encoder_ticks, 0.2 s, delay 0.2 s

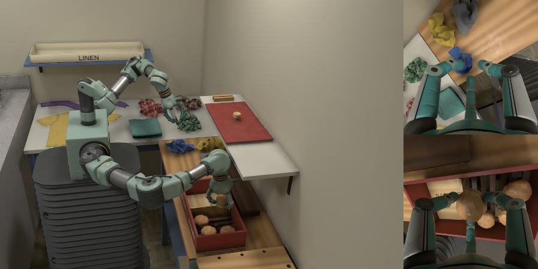R joints 109 60 -98 86 -107 101 -57, 546 -383 129, 18 20 -96, -60 -76 -27, 53, tips 0 -34 146, 31 18 146, -29 17 146. L joints 128 42 -98 121 -109 101 -49, 448 160 231, 37 -4 -93, -11 -99 0, 32, tips 0 24 146, 21 -12 146, -20 -12 146. Torso joints 208. Base. Camera 127 -1621 1156, 22 85 -49, 97 -22 4
3283,2735,928,3024,831,3193,1398,53,0,-34,146,31,18,146,-29,17,146,3506,2521,935,3427,807,3199,1494,32,0,24,146,21,-12,146,-20,-12,146,208,0,0,2048

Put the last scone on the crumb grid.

3289,2728,901,2952,839,3229,1256,38,0,-29,145,24,14,145,-23,14,144,3506,2520,934,3425,807,3199,1493,32,0,24,146,21,-12,146,-21,-12,146,208,0,0,2048
